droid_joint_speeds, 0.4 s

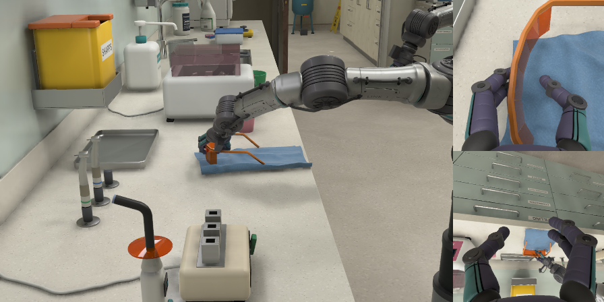R joints 117 42 83 131 -81 -62 -61, 271 -40 142, 23 38 -90, -88 47 -2, 40, tips 0 -26 96, 8 26 96, -8 25 97. L joints 105 56 39 58 -13 -30 6, 484 383 34, 68 -26 -69, -56 -79 -25, 20, tips 0 17 96, 8 -15 97, -8 -13 97. Torso joints 337. Camera -462 1223 474, 69 -65 -33, -69 -72 -2

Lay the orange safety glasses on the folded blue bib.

[0.00, 0.00, 0.00, 0.00, 0.00, 0.00, 0.00, 0.52, 0.000, 0.000, 0.000, 0.000, 0.000, 0.000, 0.000, 0.000, 0.000, -0.07, 0.00, 0.04, -0.01, 0.03, 0.02, -0.05, 0.94, 0.000, 0.008, 0.004, 0.000, -0.007, 0.002, 0.000, -0.007, 0.004, 0.000]
